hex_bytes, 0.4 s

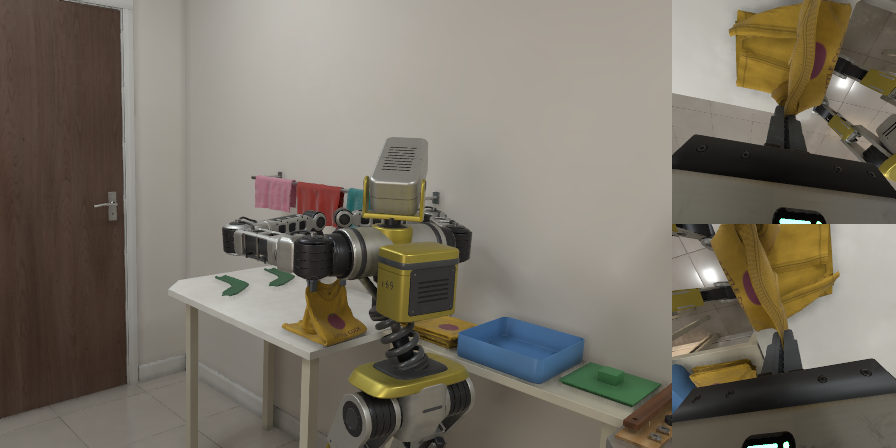R 36 490 1886, 1 100 -1, -69 2 72, 3. L -56 489 1797, 1 100 -1, 69 -1 -72, 3. Base. Camera 649, 1 16 99, 100 -4 0

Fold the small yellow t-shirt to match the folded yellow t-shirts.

82599096F8E97FF7FFFFF7E5678979721809804FFF800800800
